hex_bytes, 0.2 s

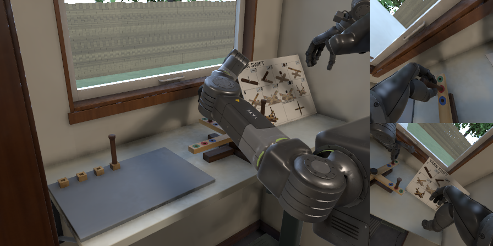R 478 224 1101, 0 100 0, -59 0 81, 58, tips 15 10 124, 21 83 125, 4 83 125, -12 83 122, -27 86 109. L 97 400 1134, 0 100 0, 81 0 -59, 9, tips 15 -34 125, 24 -58 125, 6 -58 125, -10 -41 61, -21 -40 55. Base. Camera 1406, 0 37 93, 100 1 0

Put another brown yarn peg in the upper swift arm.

80080080080080080066580080080080080080080080080080080080080080080080180180C800800800E9280783380E8077D98108007E3808800800800800800800800800800
